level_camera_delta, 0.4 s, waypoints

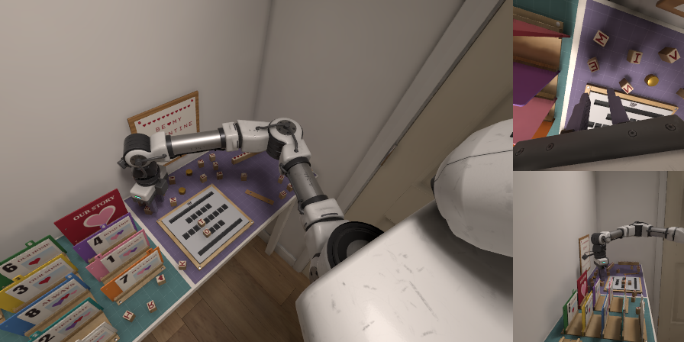R -208 705 444, 5 100 -2, 25 1 97, 28. Base. Camera 780, 10 75 65, 99 -14 0

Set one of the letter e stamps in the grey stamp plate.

R461523508502483507500 B500500500
